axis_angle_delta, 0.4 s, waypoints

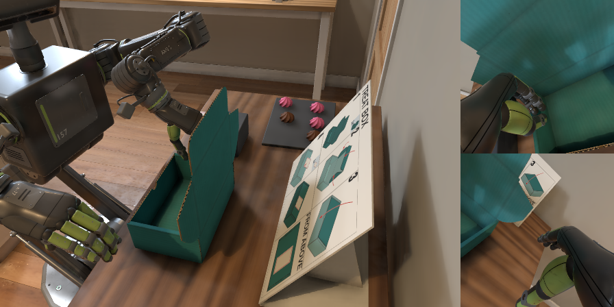R 483 -333 185, 20 7 -98, 93 30 21, 96, tips 15 -12 123, 21 106 124, 4 106 125, -13 107 122, -28 104 102. L 477 -7 120, 1 -1 -100, -95 -32 0, 4, tips 16 -37 125, 21 -54 126, 4 -56 126, -12 -52 122, -28 -53 110. Base. Camera 874 -539 636, -38 69 -62, 89 45 -5

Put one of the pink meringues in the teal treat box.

right position: 0.0 0.0 0.0
left position: 0.0 1.1 0.0; rotation: 0.10 -0.57 -0.82 3.1; gripper: 4.1; thumb: -0.1 2.5 0.0; index: 0.0 -2.4 0.0; middle: 0.0 -2.1 0.0; ring: 0.0 -3.0 0.0; little: -0.1 -2.5 0.0
base: 0.0 0.0 0.0
